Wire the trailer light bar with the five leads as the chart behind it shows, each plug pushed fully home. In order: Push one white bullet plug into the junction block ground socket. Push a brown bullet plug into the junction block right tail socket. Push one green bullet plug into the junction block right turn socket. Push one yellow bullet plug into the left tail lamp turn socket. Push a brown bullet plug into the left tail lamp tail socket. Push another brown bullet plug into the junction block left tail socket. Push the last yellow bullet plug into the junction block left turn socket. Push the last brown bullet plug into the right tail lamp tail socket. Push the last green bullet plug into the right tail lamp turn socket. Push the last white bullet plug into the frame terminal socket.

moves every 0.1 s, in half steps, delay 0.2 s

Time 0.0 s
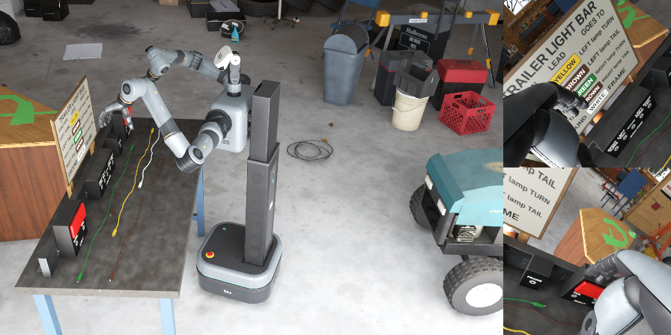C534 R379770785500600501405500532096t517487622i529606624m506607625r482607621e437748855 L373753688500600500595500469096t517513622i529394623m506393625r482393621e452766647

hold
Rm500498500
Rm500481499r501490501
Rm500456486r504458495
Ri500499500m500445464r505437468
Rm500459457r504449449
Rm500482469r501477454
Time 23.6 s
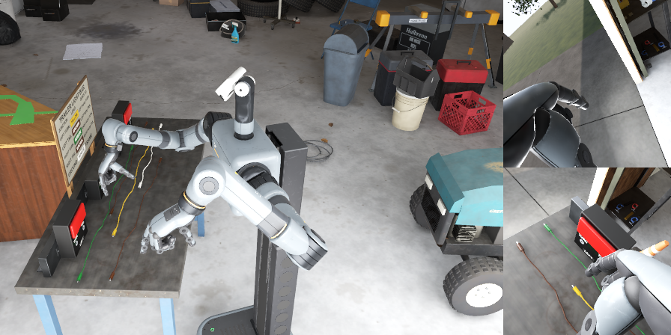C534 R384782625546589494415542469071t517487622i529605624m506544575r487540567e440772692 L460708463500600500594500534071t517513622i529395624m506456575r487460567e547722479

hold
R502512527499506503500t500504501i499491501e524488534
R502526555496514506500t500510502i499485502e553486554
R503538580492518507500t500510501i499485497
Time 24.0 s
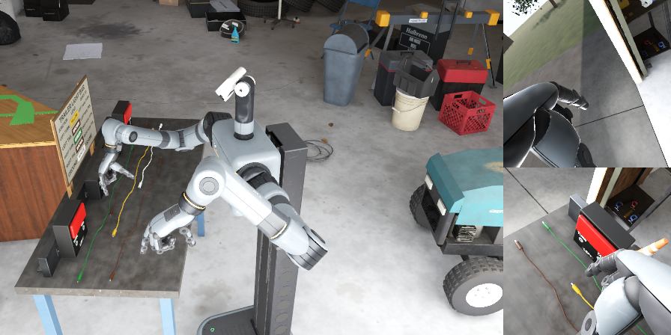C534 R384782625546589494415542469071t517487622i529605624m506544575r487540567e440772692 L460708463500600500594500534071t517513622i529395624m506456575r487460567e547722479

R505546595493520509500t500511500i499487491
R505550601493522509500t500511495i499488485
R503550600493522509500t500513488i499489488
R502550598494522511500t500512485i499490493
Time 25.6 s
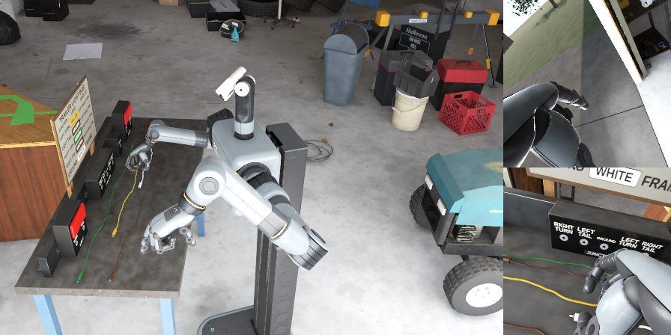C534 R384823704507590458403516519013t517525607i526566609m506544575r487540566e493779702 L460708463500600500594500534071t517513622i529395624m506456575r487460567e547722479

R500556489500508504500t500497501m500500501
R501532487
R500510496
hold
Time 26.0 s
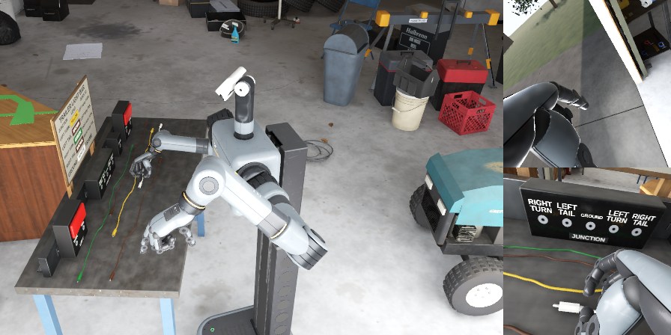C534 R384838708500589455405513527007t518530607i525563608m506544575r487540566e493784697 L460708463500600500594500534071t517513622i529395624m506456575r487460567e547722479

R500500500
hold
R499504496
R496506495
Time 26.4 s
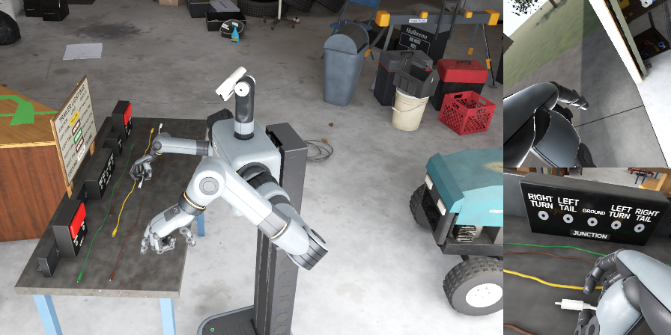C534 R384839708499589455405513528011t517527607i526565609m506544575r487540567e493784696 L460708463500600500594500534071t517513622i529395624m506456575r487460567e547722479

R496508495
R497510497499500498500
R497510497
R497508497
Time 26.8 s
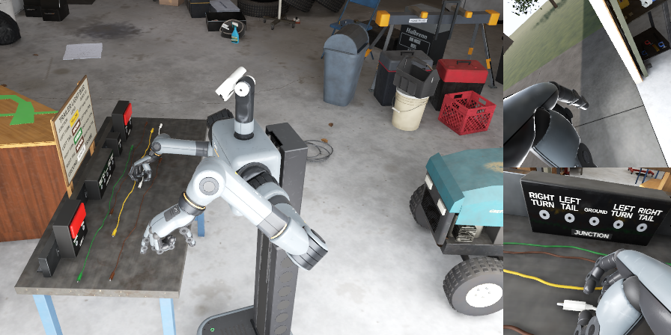C534 R383840707499589455405513528011t517527607i526565609m506544575r487540567e493785696 L460708463500600500594500534071t517513622i529395624m506456575r487460567e547722479

R496508495
R496508495
R497508497
R500510500
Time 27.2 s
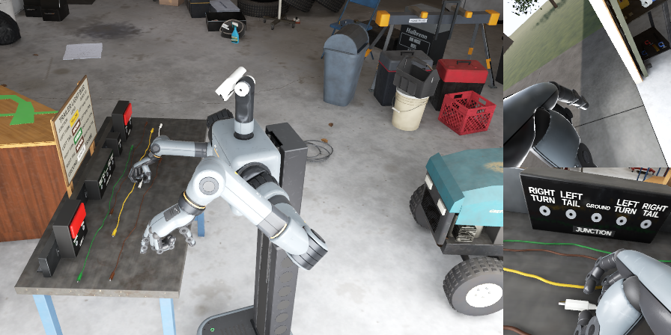C534 R382842706500589455405514527011t517527607i526565609m506544575r487540567e491785695 L460708463500600500594500534071t517513622i529395624m506456575r487460567e547722479

R502512499
R502512499
R500500500
Ri500501501
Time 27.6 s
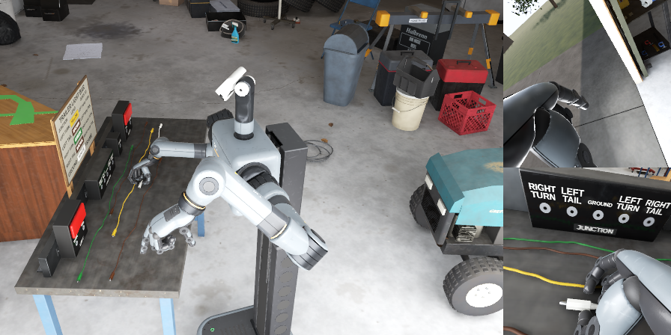C534 R382844706499589455405513528011t517527607i526565608m506544575r487540567e491786695 L460708463500600500594500534071t517513622i529395624m506456575r487460567e547722479

hold
Ri500501501
hold
hold
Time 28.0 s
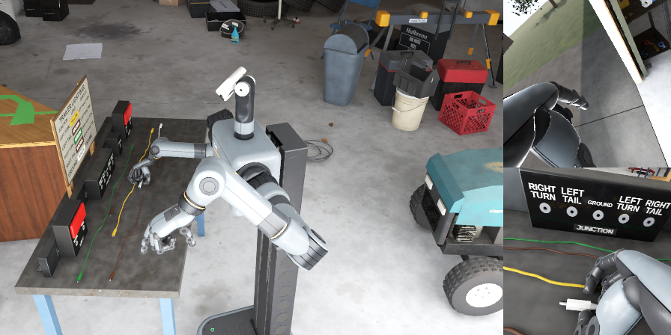C534 R382844706499589455405513528011t517527607i526565608m506544575r487540567e491786695 L460708463500600500594500534071t517513622i529395624m506456575r487460567e547722479

Rt500501500i500500501
R500502500t500505500i500495500
hold
R502504499i500495500
Ri500495500
Ri500495500
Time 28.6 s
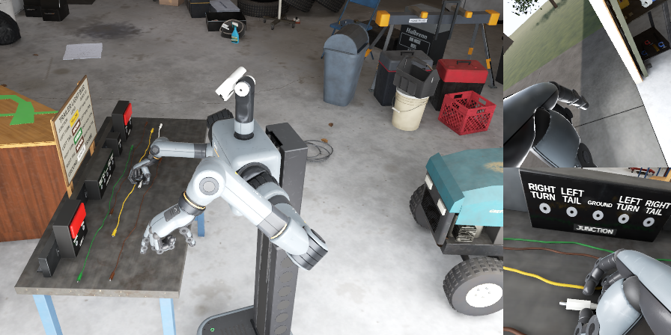C534 R382844706499589455405513528006t517530607i525562609m506544575r487540567e491786695 L460708463500600500594500534071t517513622i529395624m506456575r487460567e547722479

Rt500501500i500495500
Rt500503500i500495500
Rt500499500i500499500
Rt500504498i499495497m500500499r500500498
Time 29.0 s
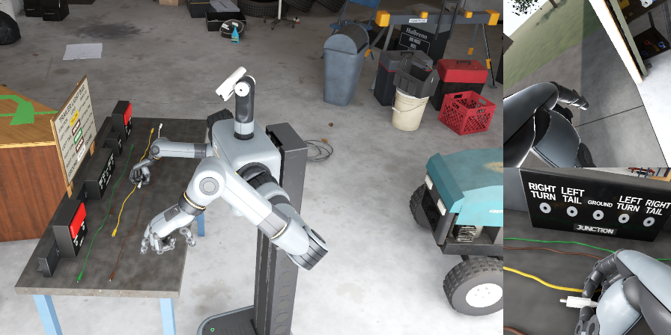C534 R382844706499589455405513528002t518532608i525558609m506544575r487540567e491786695 L460708463500600500594500534071t517513622i529395624m506456575r487460567e547722479

Rt501509496i499492495m500500497r500500497
Rt501511495i499490494r500500497
Ri499491495m500500497r500500497
Rt502510496m500500497r500500497
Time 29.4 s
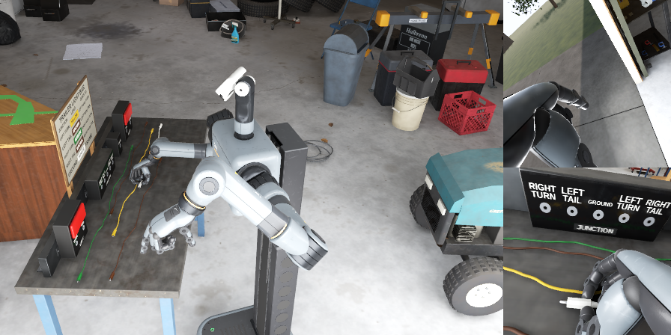C534 R382844706500589455405513528000t517533607i525556608m506544574r487540565e491786695 L460708463500600500594500534071t517513622i529395624m506456575r487460567e547722479

Rm500500497r500500497
Rm500500497r500500497
Rm500500497r500500497
hold
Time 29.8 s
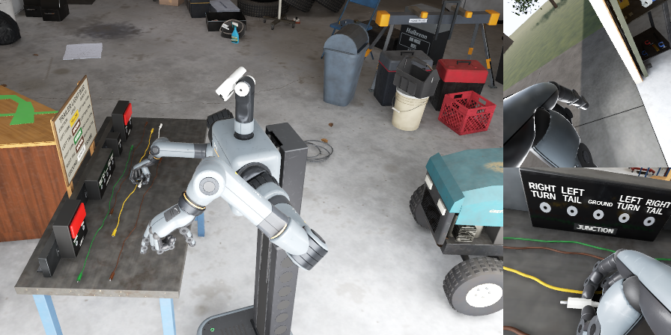C534 R382844706500589455405514528000t516534607i525556608m506544570r487540562e491786695 L460708463500600500594500534071t517513622i529395624m506456575r487460567e547722479

Rm500500497r500501498
hold
hold
R500490500m500501498r500501499
R500474500498504501500
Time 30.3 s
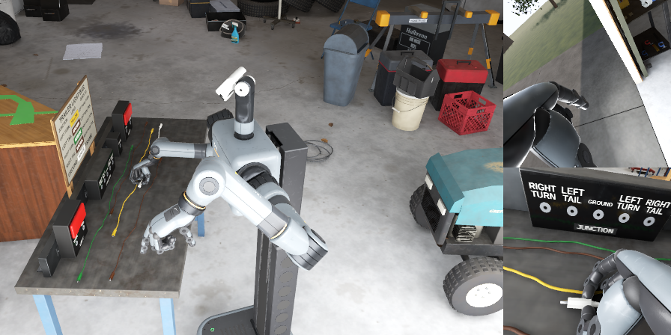C534 R382844706500589455405514528000t516534607i525556608m506544565r487541558e491786695 L460708463500600500594500534071t517513622i529395624m506456575r487460567e547722479

R497454503496514501500t502508497i499492496r500501499
R495438504496524500500t502505498i500494497r500501499
R495432504493530498500i500495498
R493436503493534498500t502506498i500494497
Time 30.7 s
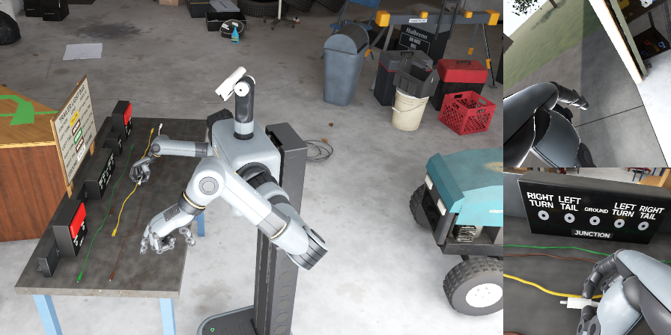C534 R382839706497588453406514532000t516534607i525556609m506545564r487542557e493785695 L460708463500600500594500534071t517513622i529395624m506456575r487460567e547722479

R493450503493536498500t502507497i500493496
R493464503491536499500t502508497i500492496
R495476504491536499500t502509496i499491495
R494480502493534498500t502510495
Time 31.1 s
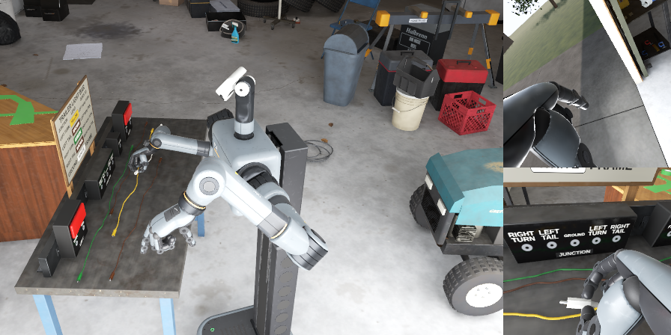C534 R380825707486586451417517553000t517533607i525556609m506545563r486543556e495787693 L460708463500600500594500534071t517513622i529395624m506456575r487460567e547722479

R494482502493534498500
R494482502491536499500t502507497i500493496
R494488502493536498500t502506498i500494497
R492490501493536498500t502504498i500496497
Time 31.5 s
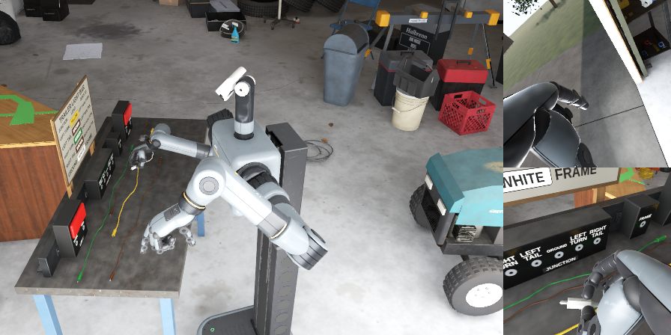C534 R378820707474583451434522572000t516533607i525555609m506545563r486543556e494790687 L460708463500600500594500534071t517513622i529395624m506456575r487460567e547722479

R492494501493536498500t502505498i500495497
R492498501493536498500
R492504501493536498500t501506498i499494497
R490508502493536498500
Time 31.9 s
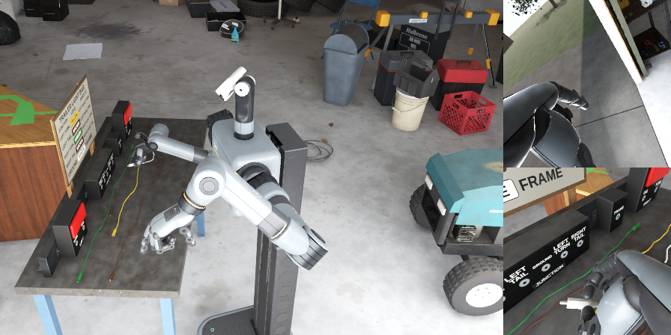C534 R377818708461580455457527586001t517533607i525556609m506545563r486543556e491794681 L460708463500600500594500534071t517513622i529395624m506456575r487460567e547722479

R488514503493536498500
R487518501493536498500e475510475
R487520501493534498500t502507497e483502496
R486520501491536499500e482500498
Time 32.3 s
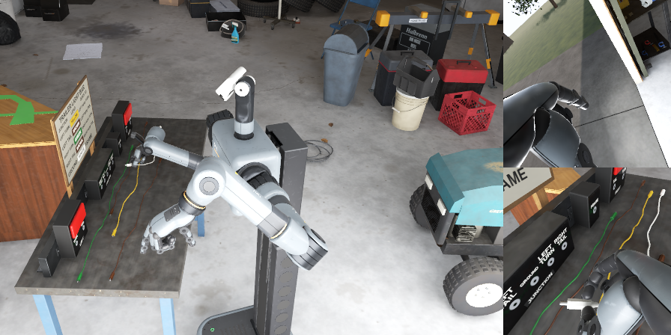C534 R374819709450578462482533593000t516533608i525555609m506545563r486543556e486797673 L460708463500600500594500534071t517513622i529395624m506456575r487460567e547722479

R484522504491536499500e473504485
R482526503493534498500e466506479
R472536500495530498500t502505498i500496498e464502490
R463544497496526500500e459500494
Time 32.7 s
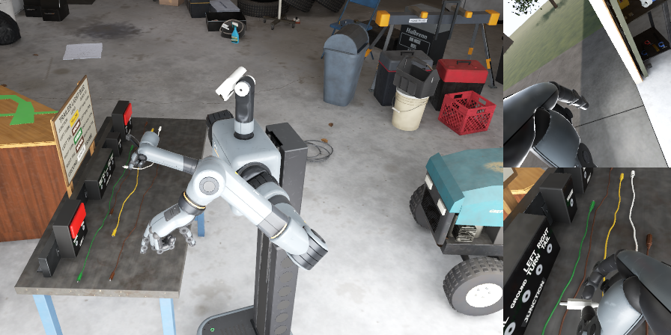C534 R371824709442576472507540592000t516533608i525555609m506545563r486543556e481798671 L460708463500600500594500534071t517513622i529395624m506456575r487460567e547722479

R461546498496520500500
R466540500497514499500t502506498i500494497
R481524501500508500500t502507497i500493496
Rt502508497i499492496
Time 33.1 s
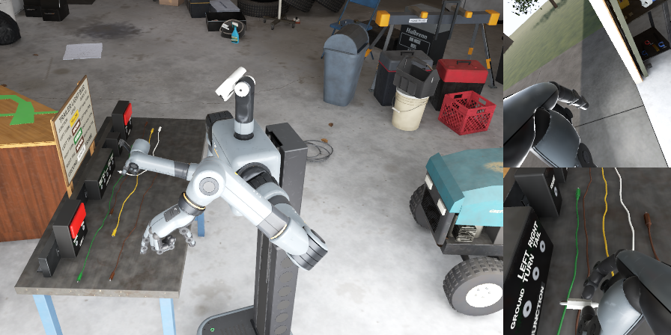C534 R363833709438576480525543586000t516533608i525556609m506545563r486543556e472798669 L460708463500600500594500534071t517513622i529395624m506456575r487460567e547722479

Rt502509496i499491495
R502498499t502508497i500493496
R499500498t502506498i500495497
R490500497
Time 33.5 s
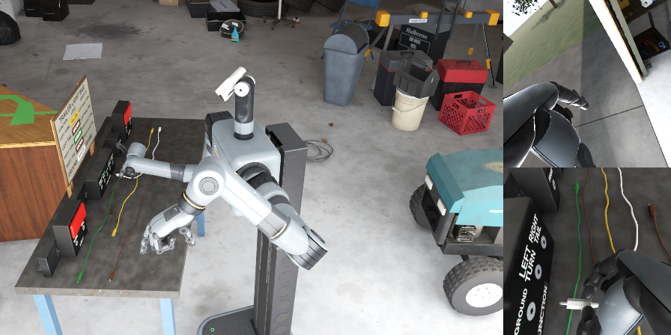C534 R361836710437576482529543585000t516533608i525555609m506545563r486543556e470798668 L460708463500600500594500534071t517513622i529395624m506456575r487460567e547722479

R481500497
R479498495
R481498495
R482498492
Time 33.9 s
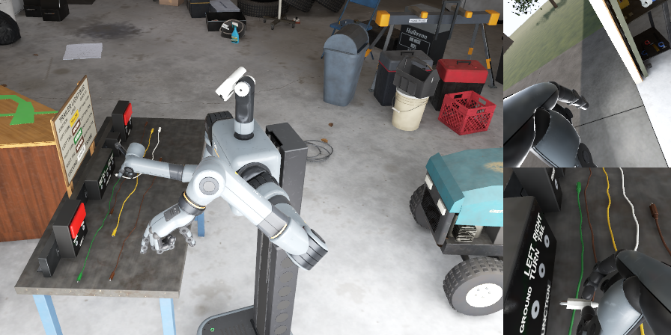C534 R359836709437576482528543585000t516533608i525555609m506545563r486543556e468798668 L460708463500600500594500534071t517513622i529395624m506456575r487460567e547722479

R482500492
R483500496
R485500500
R490500502499500498500
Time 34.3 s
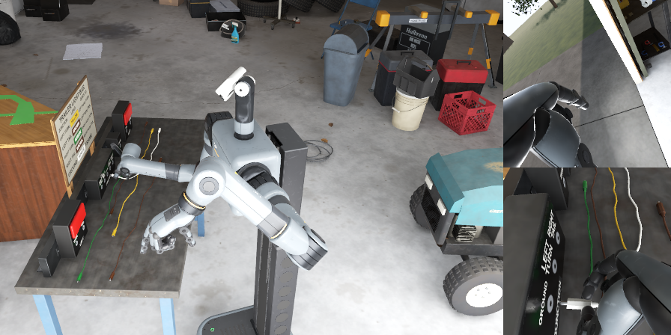C534 R355835708438576482529543586000t516533608i525555609m506545563r486543556e464797667 L460708463500600500594500534071t517513622i529395624m506456575r487460567e547722479

R492498501499500496500
R494492500499498487500
R492486501499494477500t502506497i500493496
R489486500501492470500t502507497
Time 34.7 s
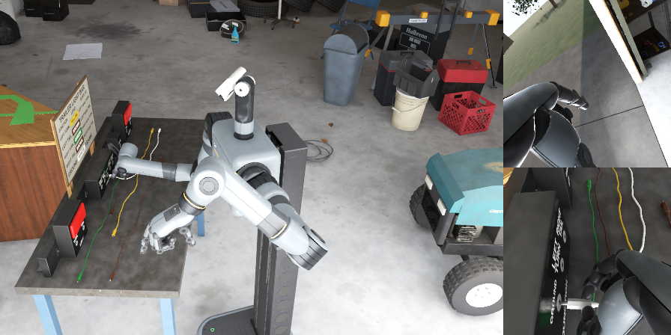C534 R352835708439577482529543585000t516533608i525556609m506545563r486543556e461796667 L460708463500600500594500534071t517513622i529395624m506456575r487460567e547722479

R489488500501492470500t502508496i499492495
R492492501499496481500t502509496i499491495
R493496498t503510496i499490494
Rt504510496i499489494
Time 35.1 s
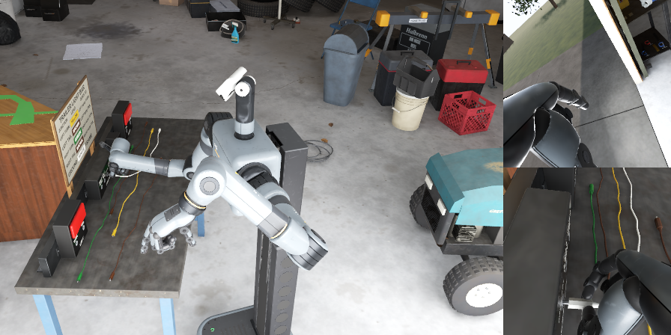C534 R352833708456587480533537587000t515534607i525556609m506545563r486543556e452792670 L460708463500600500594500534071t517513622i529395624m506456575r487460567e547722479

hold
hold
hold
R493500498t505515492i499485490
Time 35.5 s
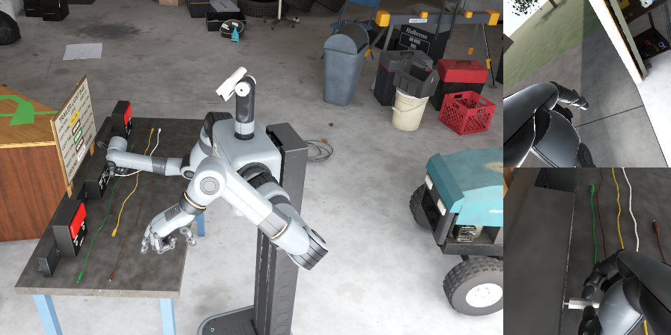C534 R352833708458589479534536587000t515534607i525555609m506545563r486543556e450791670 L460708463500600500594500534071t517513622i529395624m506456575r487460567e547722479

Rt505520489i498481486
R490498497500498500500
R490498495t506520489
R489498494i498480485
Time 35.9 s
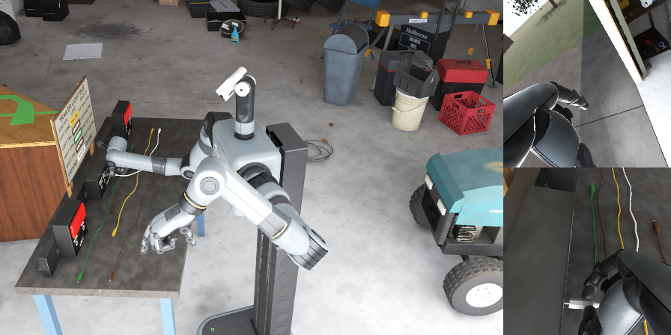C534 R352833708458589479534536587000t515535607i525556609m506545563r486543556e450791670 L460708463500600500594500534071t517513622i529395624m506456575r487460567e547722479

R486498491
R482496492
R477496492
R476496492
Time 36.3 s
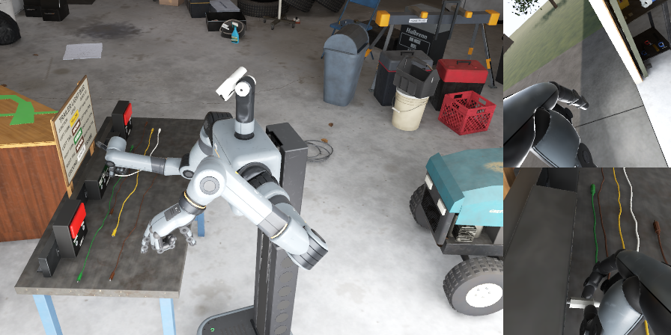C534 R351833708459589479534536587000t514536607i525556609m506545563r486543556e449791670 L460708463500600500594500534071t517513622i529395624m506456575r487460567e547722479

R475496491 L495502498
R477494490 L495502498
R480492488
R479498489
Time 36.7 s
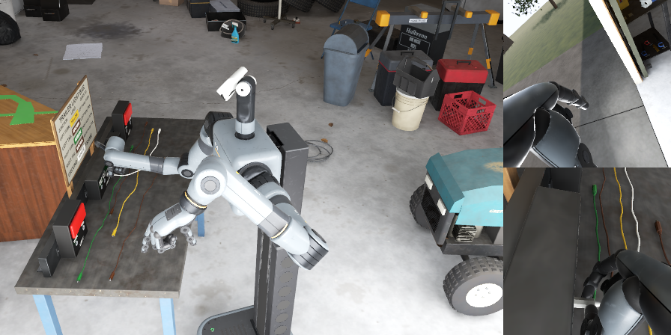C534 R350833708459589479535536587000t513537606i525556609m506545563r486543556e447790670 L460708463500600500594501534071t517513622i529395624m506456575r487460567e547722479

R479504489
R479502489
R481498490
L490502497
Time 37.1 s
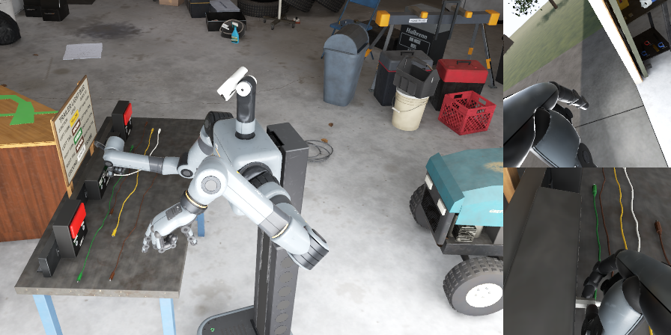C534 R349833708459589480535536586000t513537606i525556609m506545563r486543556e447790670 L461708463499600500594501534071t517513622i529395624m506456575r487460567e547722479

hold
R481498490
hold
hold
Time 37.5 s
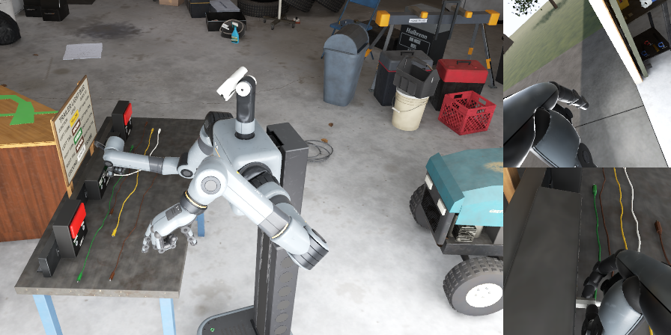C534 R349833708459589480535536586000t512537606i525556610m506545563r486543556e447790670 L461708463500600500594501534071t517513622i529395624m506456575r487460567e547722479

R486498492
R491498493
R496498495
R501498497t506513493i499484490e507500508 L493502498
R501498497t502505498i500494497
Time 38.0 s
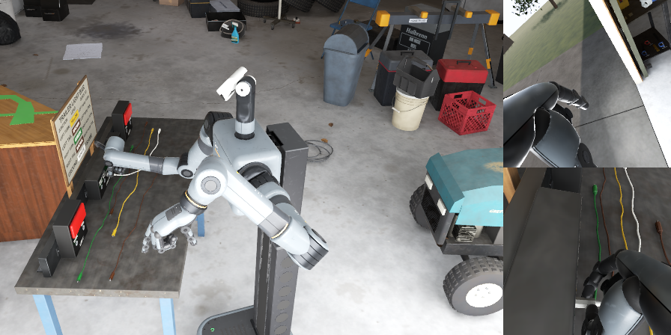C534 R349833708459589479535536587000t513537606i525556610m506545563r486543556e447790670 L460708463500600500594500534071t517513622i529395624m506456575r487460567e547722479

R499498498t499500500i500501500 L499502498
R499500498t499499500i500501500
R500500500t500498500i500501500 L497500499
R503492503500498500500t500497500i500501500
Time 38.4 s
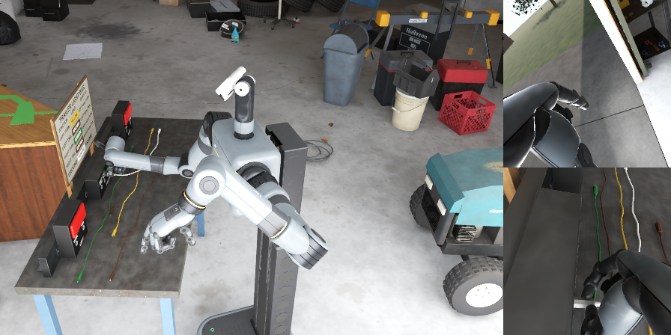C534 R350832708459589479534536587000t513537607i525557610m506545563r486543556e448790671 L460708463500600500594500534071t517513622i529395624m506456575r487460567e547722479

R508482505501494502500i500501499
R515474505500490506500t501492501i501508499m500499504r500499503
R520468503499486509500t503493501i501507499m500499507r500499505
R524462501498480511500t504495501m500499507r500500506
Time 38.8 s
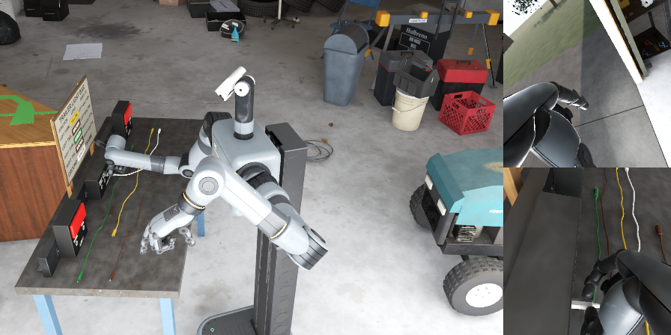C534 R350830708459588478531536588001t512534607i525559610m506545563r486543556e450790671 L459708463500600500594500534071t517513622i529395624m506456575r487460567e547722479

R526460501497474514500t503498500i500501500m500500506r500499506
R528462495497470514500m500500505r500499505 L500500500
R525466488499468513500t501500500 L502500499
R524474478500466511500
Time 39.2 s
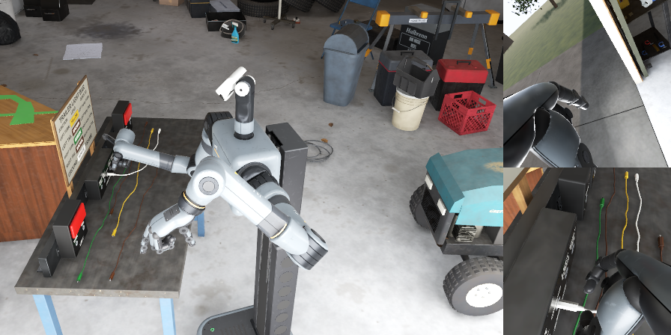C534 R355823709455584471515539591011t516527608i526566609m506543571r487542563e459793674 L460708463500600500594500534071t517513622i529395624m506456575r487460567e547722479

R521484472503466507500r500500501
R519494467505466507500e544504513
R517498461507464506500
R516500459506464504500
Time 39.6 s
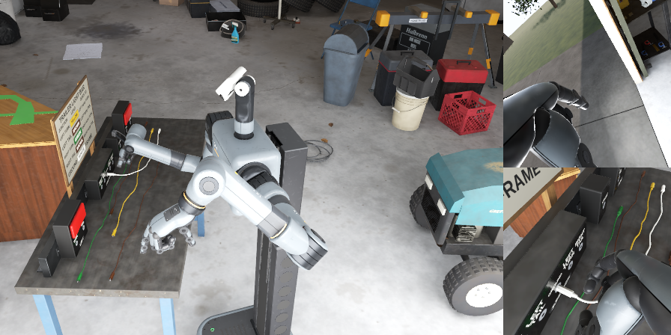C534 R361817704457581461489538592011t517527608i526566609m506543575r487541566e469795675 L460708463500600500594500534071t517513622i529395624m506456575r487460567e547722479

R516502457506466504500
R514504458506466504500
R514504458506466504500
R513506456506464504500
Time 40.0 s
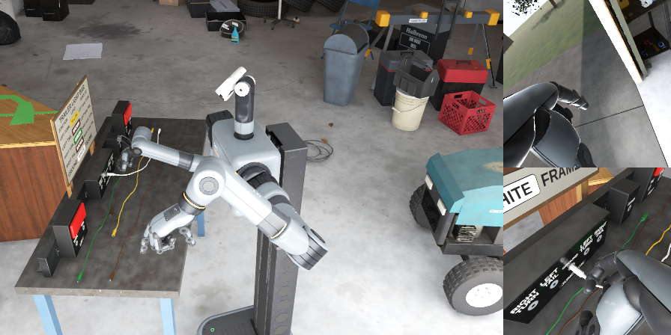C534 R365817695465582454463533587011t517527608i526566609m506543575r487541566e477796677 L460708463500600500594500534071t517513622i529395624m506456575r487460567e547722479

R511508457506466504500
R509510456506466504500
R506512455506466504500
R505514453506464504500
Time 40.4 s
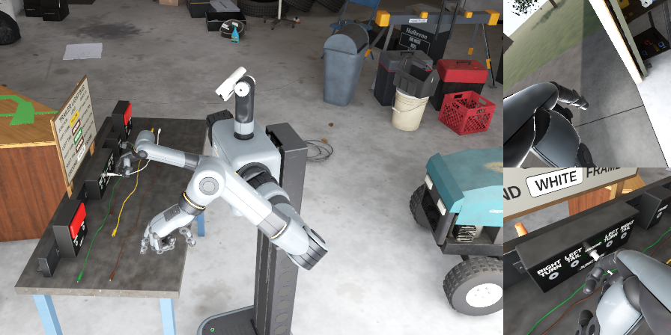C534 R368818685475583451441527576011t517527608i526566609m506543575r487541566e483795679 L460708463500600500594500534071t517513622i529395624m506456575r487460567e547722479

R505516453506464504500
R504518451506466504500
R503520452506466504500
R499524453506466504500
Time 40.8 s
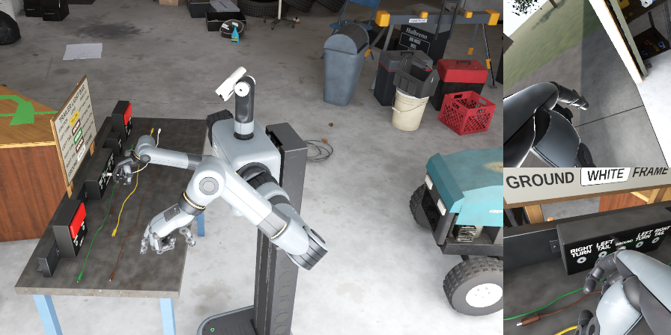C534 R370821675486586450422521559011t517527608i526566609m506543575r487541566e486794681 L460708463500600500594500534071t517513622i529395624m506456575r487460567e547722479

R494530453506466504500
R480542459506472504500
R469554469505480502500
R465554477503486501500
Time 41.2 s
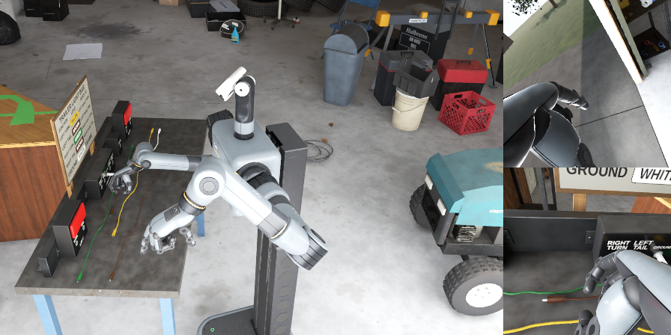C534 R370827664496588452409516537011t517527608i526566609m506543575r487541566e485793683 L460708463500600500594500534071t517513622i529395624m506456575r487460567e547722479

R469544486501492502500
R483526494
R495508498
hold
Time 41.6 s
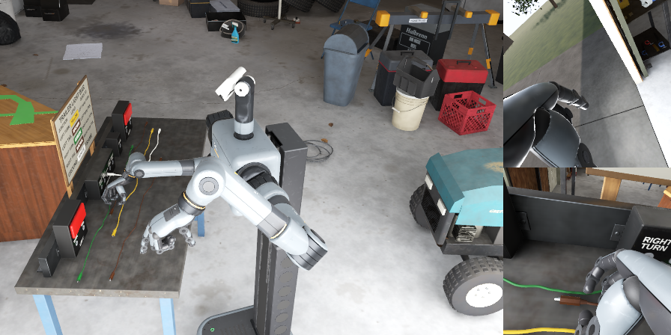C534 R363838659500589454405514527011t517527608i526566609m506543575r487541566e478794682 L460708463500600500594500534071t517513622i529395624m506456575r487460567e547722479

hold
R496508495
R494518490500498500500
R503516490
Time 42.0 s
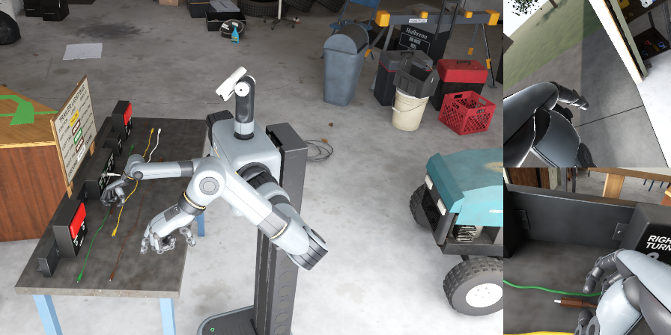C534 R363839658500589454405513527011t517527608i526566609m506543575r487541566e477794681 L460708463500600500594500534071t517513622i529395624m506456575r487460567e547722479

R513508495
R522502500e522498506
R522496502e523496508
R513488510e514496509
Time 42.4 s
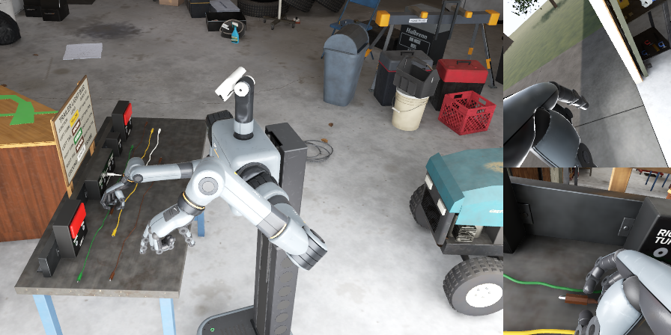C534 R363842657500589454404514526011t517527608i526566609m506544575r487541566e477794681 L459708463500600500594500534071t517513622i529395624m506456575r487460567e547722479

R501482514e503496512
R498486511
hold
hold
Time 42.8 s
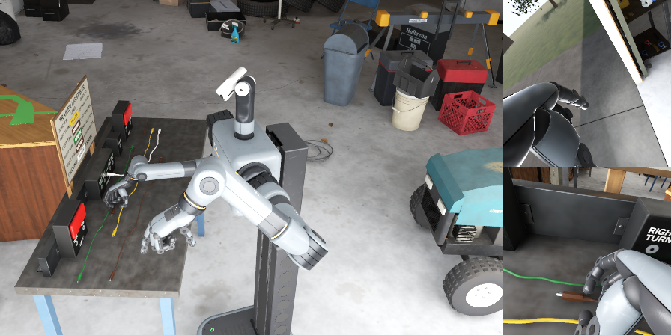C534 R366840658500589454404513526011t517527608i526566609m506543575r487541566e480794683 L460708463500600500594500534071t517513622i529395624m506456575r487460567e547722479

R500500500
R499500498
R494506491500504500500
R492514486502506499500
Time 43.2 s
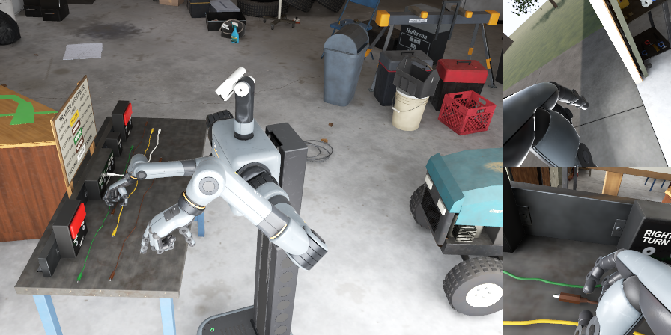C534 R366839659500589454404513526011t517527608i526566609m506543575r487541566e480793683 L460708463500600500594500534071t517513622i529395624m506456575r487460567e547722479

R494518485503504501500
R496518489501504502500
R498516494
R499514498
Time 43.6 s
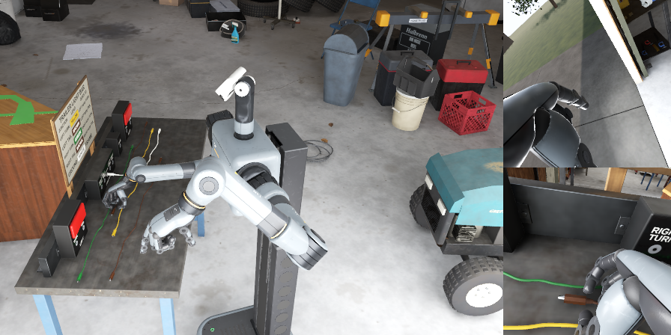C534 R365842657499589455405513529011t517527608i526566609m506543575r487541566e479795681 L460708463500600500594500534071t517513622i529395624m506456575r487460567e547722479

R500508500
hold
Rt500502500i500497500
Rt500505500i499495500
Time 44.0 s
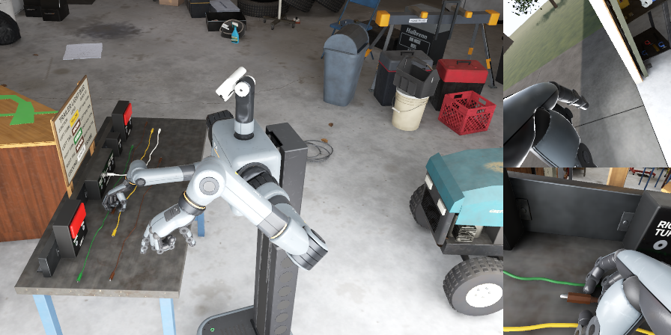C534 R364844656497589455405512530011t517527608i526565609m506543575r487541566e479795679 L460708463500600500594500534071t517513622i529395624m506456575r487460567e547722479

R502504499
Ri499495500
Ri499495500
Ri499495500
